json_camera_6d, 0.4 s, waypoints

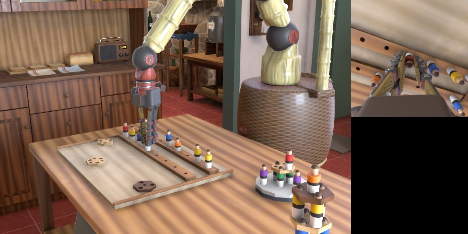R -97 75 1445, 2 96 27, -81 -14 57, 18. Base. Camera 537, -2 -96 -28
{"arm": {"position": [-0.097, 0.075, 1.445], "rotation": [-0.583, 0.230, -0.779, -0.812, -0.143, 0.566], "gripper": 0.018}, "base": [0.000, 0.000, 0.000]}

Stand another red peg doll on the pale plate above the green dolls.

{"arm": {"position": [-0.094, 0.059, 1.439], "rotation": [-0.579, 0.231, -0.781, -0.815, -0.142, 0.562], "gripper": 0.000}, "base": [0.000, 0.000, 0.000]}
